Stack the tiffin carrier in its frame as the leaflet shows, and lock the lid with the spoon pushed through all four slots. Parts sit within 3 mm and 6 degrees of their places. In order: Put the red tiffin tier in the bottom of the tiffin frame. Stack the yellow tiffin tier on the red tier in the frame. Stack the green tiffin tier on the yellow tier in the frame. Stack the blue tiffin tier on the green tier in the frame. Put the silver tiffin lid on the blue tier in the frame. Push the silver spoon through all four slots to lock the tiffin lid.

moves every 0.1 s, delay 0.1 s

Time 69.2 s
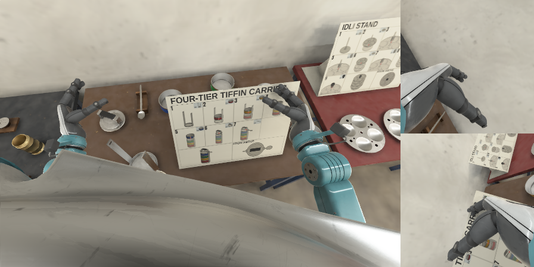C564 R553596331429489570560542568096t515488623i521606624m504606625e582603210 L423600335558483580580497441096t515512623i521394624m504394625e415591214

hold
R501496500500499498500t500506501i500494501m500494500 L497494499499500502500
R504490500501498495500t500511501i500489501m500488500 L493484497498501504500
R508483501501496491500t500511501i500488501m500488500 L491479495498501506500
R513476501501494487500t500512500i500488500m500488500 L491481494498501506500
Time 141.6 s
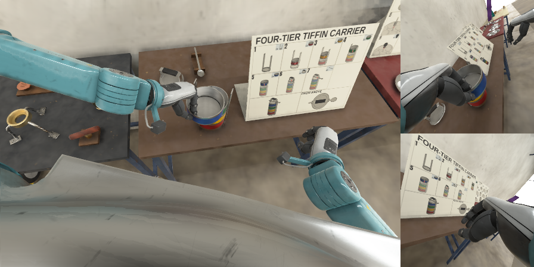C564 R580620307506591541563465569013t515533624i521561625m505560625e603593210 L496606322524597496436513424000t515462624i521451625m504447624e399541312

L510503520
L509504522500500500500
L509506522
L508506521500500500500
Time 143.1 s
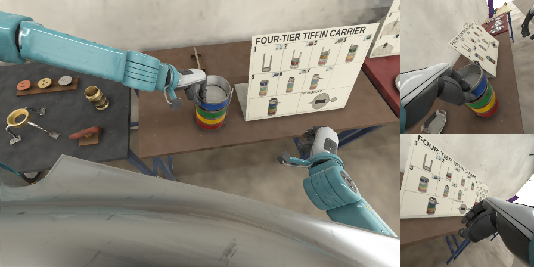C564 R580620307506591541563465569013t515533624i521561625m505560625e603593209 L502610336523597495436512424000t515462624i521451625m504447624e406541317

L499502500
L500503500e501499501
L500504500
L500504500t503485494i500503499m501504498
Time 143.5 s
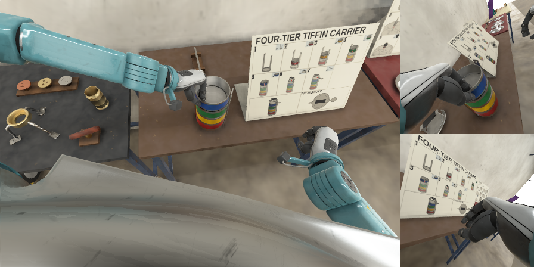C564 R580620307506591541563465569013t515533624i521561625m505560625e603593209 L502611336524597495436512424000t515462624i521451625m504447624e406541317

L500504500t501495499i500501500m500501500
L500502500t500501500i500499500m500499500
Lt500501500
Lt500501500i500498501m500498500
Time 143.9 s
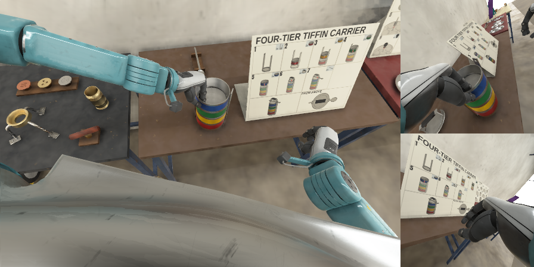C564 R580620307506591541563465569013t515533624i521561625m505560625e603593209 L502612336524597495436512424001t514465625i521451625m504446624e406541317

Lt500501499i500496501m500497500
L500499500t500504499i500495500m500494500
Lt501505499i500487499
Lt501504500i500485501m500497501
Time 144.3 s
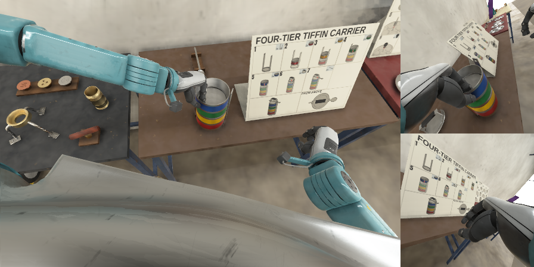C564 R580620307506591541563465569013t515533624i521561625m505560625e603593210 L502612336524597495436512424009t515468624i521447626m504441624e406541317

Lt501500500i500491499
Li500497500m500499501
Lt500498500
L500495500t500505500i500495500m500493500
